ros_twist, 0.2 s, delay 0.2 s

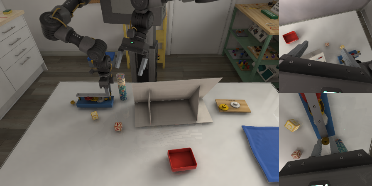R 417 -71 90, 0 0 -100, -99 -16 0, 25. L 530 116 349, 56 -17 -81, -30 -95 0, 110. Base. Camera 1126 356 758, -72 -24 -65, -27 96 -5

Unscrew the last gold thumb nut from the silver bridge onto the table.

right_twist: {linear: {x: 0.000, y: 0.000, z: 0.000}, angular: {x: 0.00, y: 0.00, z: 1.97}}
right_gripper: {position: 0.020}
left_twist: {linear: {x: 0.000, y: 0.000, z: 0.000}, angular: {x: 0.00, y: 0.00, z: 0.00}}
left_gripper: {position: 0.110}
cmd_vel: {linear: {x: 0.000, y: 0.000}, angular: {z: 0.00}}
